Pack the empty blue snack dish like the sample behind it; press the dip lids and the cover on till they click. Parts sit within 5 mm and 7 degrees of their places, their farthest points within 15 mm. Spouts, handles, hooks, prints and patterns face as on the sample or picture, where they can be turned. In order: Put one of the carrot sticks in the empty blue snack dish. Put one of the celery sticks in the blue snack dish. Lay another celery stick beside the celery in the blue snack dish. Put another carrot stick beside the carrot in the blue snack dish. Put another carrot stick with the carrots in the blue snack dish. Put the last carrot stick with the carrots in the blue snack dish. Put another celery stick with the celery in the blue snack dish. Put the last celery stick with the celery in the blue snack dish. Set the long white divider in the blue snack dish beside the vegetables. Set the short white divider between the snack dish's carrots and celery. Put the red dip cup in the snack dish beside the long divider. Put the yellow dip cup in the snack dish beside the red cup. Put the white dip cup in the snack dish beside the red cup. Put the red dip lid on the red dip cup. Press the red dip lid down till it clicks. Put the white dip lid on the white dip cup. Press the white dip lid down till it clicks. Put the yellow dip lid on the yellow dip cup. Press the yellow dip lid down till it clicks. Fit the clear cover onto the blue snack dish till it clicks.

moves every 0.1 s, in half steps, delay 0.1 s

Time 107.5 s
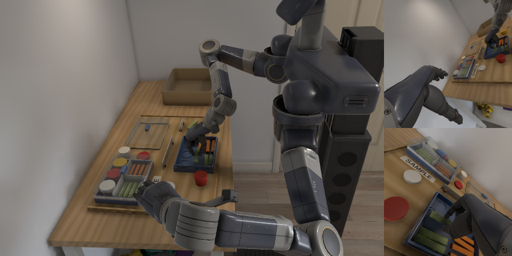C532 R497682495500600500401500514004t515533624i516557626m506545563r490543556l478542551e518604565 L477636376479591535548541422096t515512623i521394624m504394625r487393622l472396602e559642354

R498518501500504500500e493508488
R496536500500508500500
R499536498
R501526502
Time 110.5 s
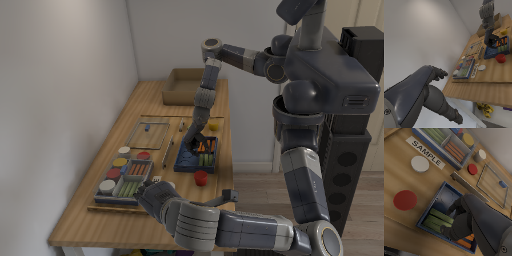C532 R502681494540592494410540517015t515526624i515568625m507543574r490541566l479539559e520603568 L477636376479591535548541422096t515512623i521394624m504394625r487393622l472396602e559642354

R501500515e507492510
R499500532501502502500
R496498556501506506500
R493498576503508510500
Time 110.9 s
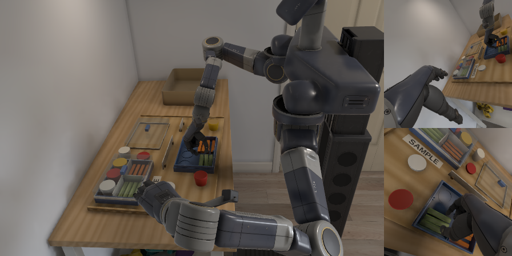C532 R501681497539592494410540518017t515525624i515569625m507544574r490541566l479539559e522602570 L477636376479591535548541422096t515512623i521394624m504394625r487393622l472396602e559642354

R493498590504510512500e557482556
R492498595503512514500e566478556
R493500597504512516500e572482555
R493500597507512517500e571486548
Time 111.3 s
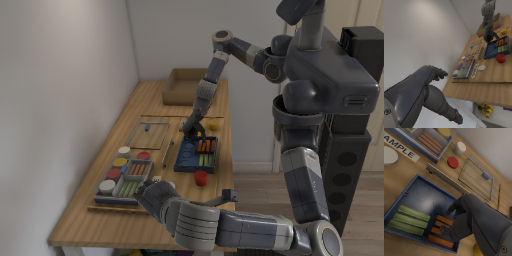C532 R499681516531595494409531526017t515525624i515569625m507544574r490541566l479539559e534598583 L477636376479591535548541422096t515512623i521394624m504394625r487393622l472396602e559642354

R494498599507514517500e571488539
R493498597507514517500e575490539
R493500597507514517500e573494531
R491500598505514518500e572496525
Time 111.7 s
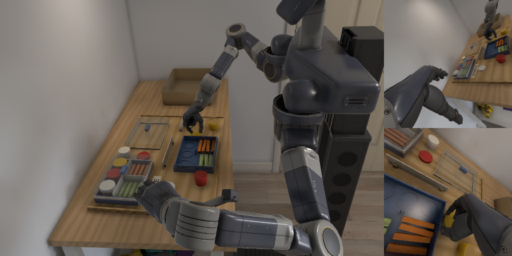C532 R496681537518598496408518536017t515525624i515569625m507544574r490541566l479539559e551596592 L477636376479591535548541422096t515512623i521394624m504394625r487393622l472396602e559642354

R493498597504514516500e573498522
R493502594505512513500e566502517
R492514583504510512500e552514513
R494526569504510512500e534524509
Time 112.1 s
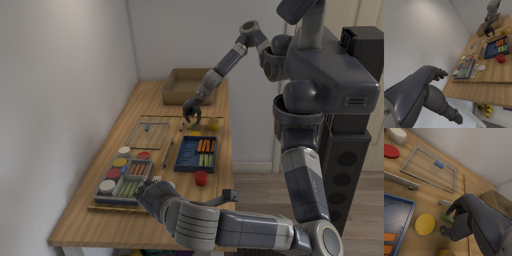C532 R494681559506600498411506546017t515525624i515569625m507544574r490541566l479539559e567595597 L478636377479591535548541422096t515512623i521394624m504394625r487393622l472396602e559642354

R498532539e514528506
R500528513502502504500
R501516502
hold
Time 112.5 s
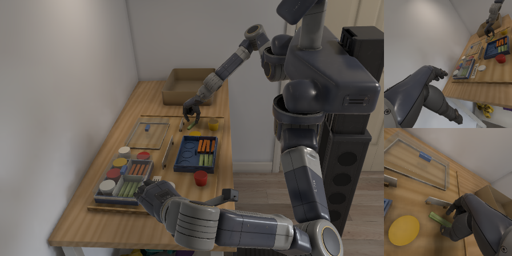C532 R492687569500600500413500550017t515525624i515569625m507544574r490541566l479539559e572601599 L477636377479591535548541422096t515512623i521394624m504394625r487393622l472396602e559641354

hold
hold
hold
R503506501t500504500i500496500
R503514501t500505500
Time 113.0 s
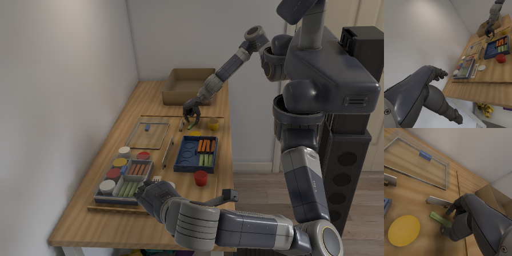C532 R493688569500600500413500550017t515525624i515569625m507544574r490541566l479539559e572602599 L477636377479591535548541422096t515512623i521394624m504394625r487393622l472396602e559642354

R503514501t500505500i500495500
R503510501t500505500i500495500
Rt500504500i500495500
Rt500504500i500495500
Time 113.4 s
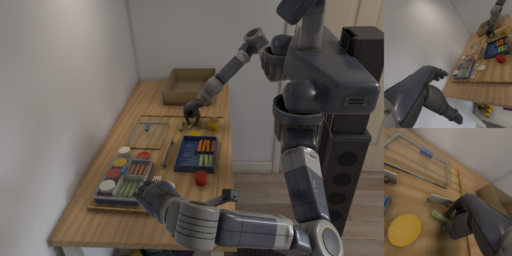C532 R493691569500600500413500550009t515530624i515564625m507544574r490541566l479539559e572604599 L477636377479591535548541422096t515512623i521394624m504394625r487393622l472396602e559642354

Rt500504500i500495500
Rt500501500i500499500
Rt501506498i501494498m500500499r500500499
R501498502t501511496i502489496m500500497r500500497l500500498
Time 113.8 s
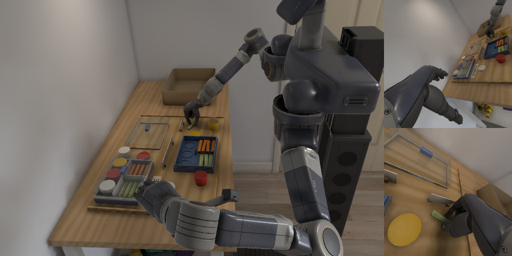C532 R493691569500600500413500550005t515532625i515561626m507544574r490541566l479539559e572604599 L477636376479591535548541422096t515512623i521394624m504394625r487393622l472396602e559642354

R502486499t501514495i502486495l501500497
R502470495500498500500m500500497r500500497
R502454478500496500500t501513496i502486495m500500497r500500497l501501497e493462495
R503446458500494500500m500500497e486456494
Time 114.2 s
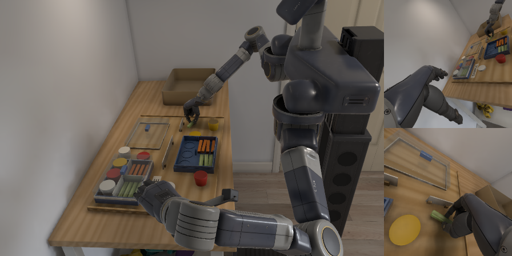C532 R493686568500600500413500549002t515534624i516560625m507544571r490540563l479539557e572602599 L477636377479591535548541422096t515512623i521394624m504394625r487393622l472396602e559642354

R502460431500490500500m500500497r500500497l500500498e466480491
R502482410500486500500m500500497r500500497l500500498e447504490
R502494402500486500500e432516487
R501498400500486500500t502513496m500500497r500501497l500501498e422520480
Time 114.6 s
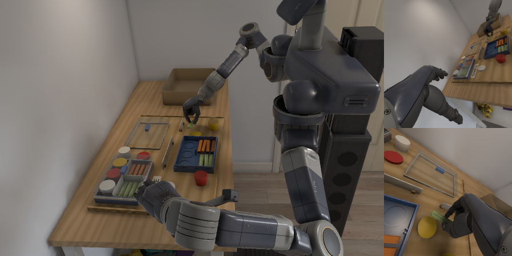C532 R493679551500600500409500542002t515534624i516559625m507544567r490540560l479540554e565597597 L477636376479591535548541422096t515512623i521394624m504394625r487393622l472396602e559642354

R503500399500484500500e418522473
R504500401500484500500m500500497r500501498l500501498e417522467
R504498401500484500500e419526462
R504500401498484501500e418522453
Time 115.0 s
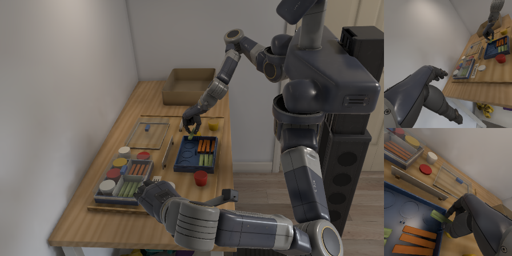C532 R493679529500600501405500531003t515534624i516559625m507544564r490541557l478541552e547602592 L477636376479591535548541422096t515512623i521394624m504394625r487393622l472396602e559641354

R504500401498484501500m500501499r500501499l500501499e419522441
R502500402500486500500e420524434
R503500408500488500500e427520428
R502498418500490500500e440514434
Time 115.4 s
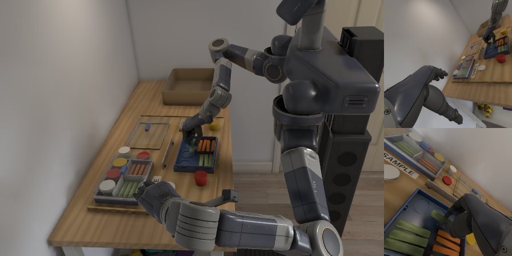C532 R493679506500600500402500519003t515534624i516559625m507545563r490542556l478542551e529607579 L477636376479591535548541422096t515512623i521394624m504394625r487393622l472396602e559642354

R502506444e461514453
R503512471498496501500
R503510489
hold
